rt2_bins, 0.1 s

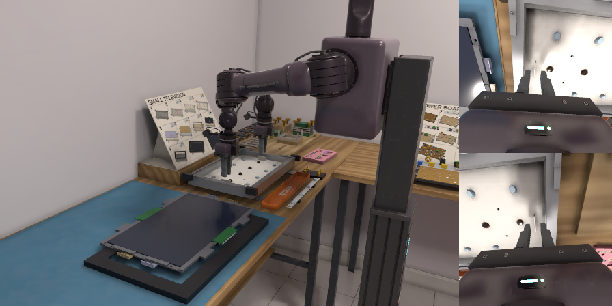R 504 -411 48, -1 0 -100, 1 -100 0, 21. L 501 -65 48, 0 1 -100, 1 -100 -1, 21. Base. Camera -223 1308 604, 44 -85 -29, -88 -47 3

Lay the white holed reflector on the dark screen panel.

0 128 128 128 128 128 128 207 128 128 128 128 128 128 207 128 128 128
